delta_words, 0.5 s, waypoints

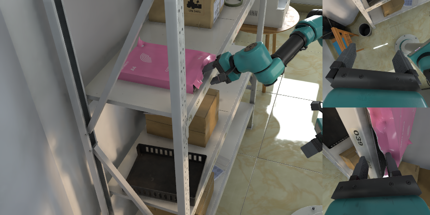R 128 815 1161, -77 56 31, -52 -83 22, 46. L 424 878 838, -46 85 26, 76 22 61, 94. Camera 2133, -4 64 77, 100 7 0

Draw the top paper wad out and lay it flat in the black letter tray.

R left 2 up 16 away 1 tipnear 3 tipright 9 close 4
